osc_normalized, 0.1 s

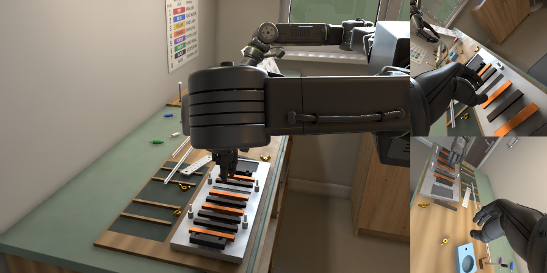R 455 -328 173, 0 0 -100, 57 82 0, 16, tips 12 25 104, 20 53 105, 5 54 105, -8 33 56, -18 33 49. L 417 24 80, 2 1 -100, 9 100 1, 20, tips 13 -23 105, 20 -56 105, 5 -56 105, -8 -34 55, -18 -33 49. Base. Camera 248 750 514, 27 -87 -41, -96 -30 0

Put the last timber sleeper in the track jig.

[0.000, 0.000, 0.000, 0.000, 0.000, 0.000, 0.62, 0.000, 0.000, 0.000, 0.000, 0.000, 0.000, 0.000, 0.000, 0.000, 0.000, 0.000, 0.000, 0.000, 0.000, 0.000, 0.007, -0.138, -0.002, -0.002, 0.003, -0.023, 0.51, 0.000, 0.000, 0.000, 0.000, 0.000, 0.000, 0.000, 0.000, 0.000, 0.000, 0.000, 0.000, 0.000, 0.000, 0.000, 0.000, 0.000, 0.000]
